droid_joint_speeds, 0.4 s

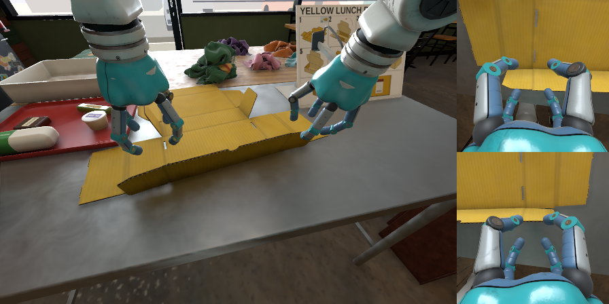R joints 69 52 -81 115 -122 66 19, 454 -158 105, 32 13 -94, -39 -89 -26, 46, tips 0 -30 124, 30 0 123, 0 30 123, -30 0 123. L joints 84 42 -91 112 -105 74 68, 408 130 116, 14 5 -99, 92 -37 11, 66, tips 0 39 124, 38 0 123, 0 -41 124, -38 0 123. Torso joints 492. Base. Head 0 42. Camera 160 0 292, 74 0 -67, 0 -100 0

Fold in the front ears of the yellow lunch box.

[-0.04, 0.06, 0.01, -0.02, 0.00, -0.04, 0.00, 0.69, 0.000, 0.014, -0.005, -0.014, 0.000, -0.005, 0.000, -0.018, -0.005, 0.014, 0.000, -0.005, -0.04, 0.01, -0.12, 0.44, -0.43, 0.17, 0.57, 0.59, 0.000, -0.016, 0.000, -0.012, 0.000, 0.000, 0.000, 0.017, 0.000, 0.013, 0.000, 0.000, 0.000, 0.000, 0.000, 0.000, 0.00, 0.00]
